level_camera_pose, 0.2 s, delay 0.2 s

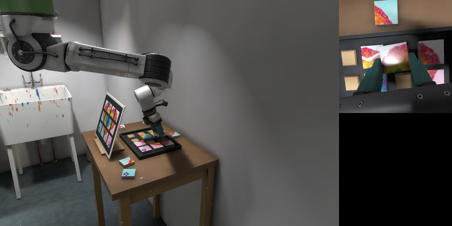R -54 466 1062, 30 93 22, 59 0 -81, 49. Base. Camera 525, 0 32 95, 100 -1 0
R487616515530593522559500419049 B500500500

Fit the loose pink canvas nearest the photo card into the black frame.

R489617513533593519550500413039
